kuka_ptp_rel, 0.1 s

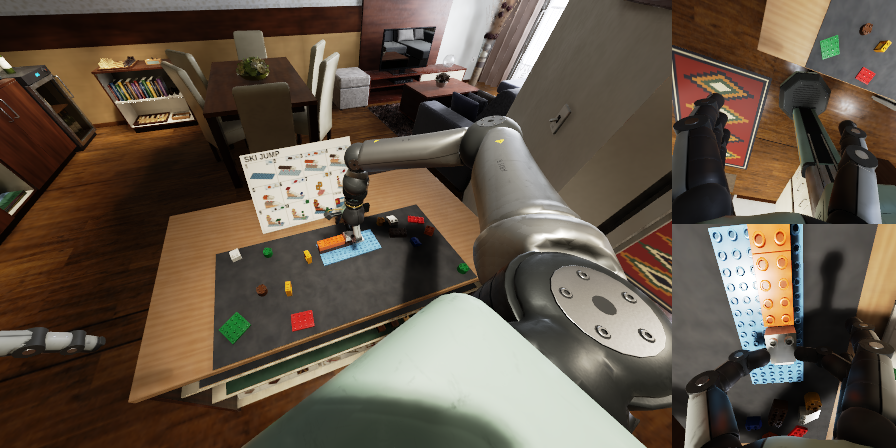R joints 92 55 -113 92 -67 1 139, 530 -369 60, 1 2 -100, 98 -22 1, 25, tips 0 -24 129, 23 75 146, 0 18 132, -23 75 146. L joints -10 134 41 137 -66 45 -102, 351 250 384, 0 -1 -100, 0 -100 1, 126, tips 0 76 145, 23 -74 147, 0 -74 147, -23 -74 147. Torso joints 785. Base. Head -33 48. Camera 120 -43 690, 56 -36 -74, -54 -84 0

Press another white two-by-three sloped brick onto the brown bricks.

R: PTP_REL {A1 -0.26, A2 -0.14, A3 0.04, A4 0.03, A5 0.19, A6 -0.17, A7 0.16}
R: GRIP(9.6)
